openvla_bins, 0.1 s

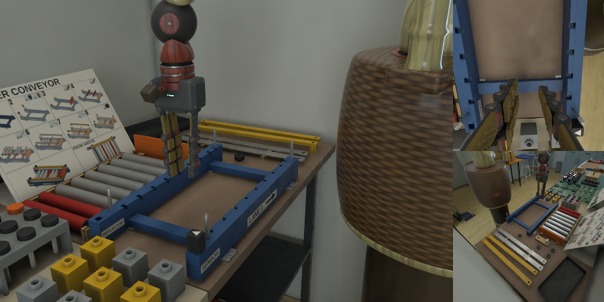R -85 29 831, 3 93 36, 87 15 -46, 30. Base. Camera 487, -2 -93 -36

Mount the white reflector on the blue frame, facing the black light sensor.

124 121 145 128 128 128 58 128 128 128
